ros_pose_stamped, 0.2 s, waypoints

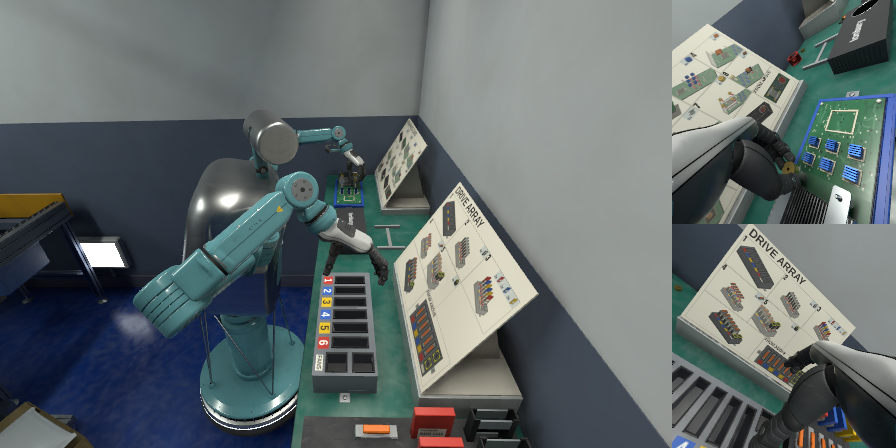R 339 -419 241, 0 0 -100, 94 -35 0, 96, tips 15 -12 123, 21 106 124, 4 106 125. L 540 469 62, 0 0 -100, -72 69 1, 14, tips 15 -32 124, 23 -61 125, 6 -61 125. Base. Camera 221 -965 701, 13 85 -52, 99 -17 -3
right_pose: {position: {x: 0.3391, y: -0.4193, z: 0.2408}, orientation: {x: 0.821, y: 0.571, z: 0.001, w: 0.001}}
right_gripper: {position: 0.0960}
right_thumb: {thumb_x: 0.0150, thumb_y: -0.0120, thumb_z: 0.1231}
right_index: {index_x: 0.0212, index_y: 0.1057, index_z: 0.1242}
right_middle: {middle_x: 0.0040, middle_y: 0.1063, middle_z: 0.1253}
left_pose: {position: {x: 0.5405, y: 0.4690, z: 0.0621}, orientation: {x: 0.394, y: -0.919, z: -0.002, w: 0.001}}
left_gripper: {position: 0.0141}
left_thumb: {thumb_x: 0.0154, thumb_y: -0.0319, thumb_z: 0.1237}
left_index: {index_x: 0.0234, index_y: -0.0606, index_z: 0.1251}
left_middle: {middle_x: 0.0064, middle_y: -0.0613, middle_z: 0.1248}
base: {forward: 0.0000, left: 0.0000, turn_left: 0.000}

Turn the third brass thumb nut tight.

right_pose: {position: {x: 0.3392, y: -0.4194, z: 0.2407}, orientation: {x: 0.821, y: 0.571, z: 0.001, w: 0.001}}
right_index: {index_x: 0.0212, index_y: 0.1056, index_z: 0.1243}
left_pose: {position: {x: 0.5405, y: 0.4690, z: 0.0631}, orientation: {x: 0.151, y: -0.989, z: -0.003, w: 0.001}}
left_gripper: {position: 0.0001}
left_thumb: {thumb_x: 0.0164, thumb_y: -0.0420, thumb_z: 0.1209}
left_index: {index_x: 0.0224, index_y: -0.0551, index_z: 0.1238}
left_middle: {middle_x: 0.0062, middle_y: -0.0567, middle_z: 0.1229}
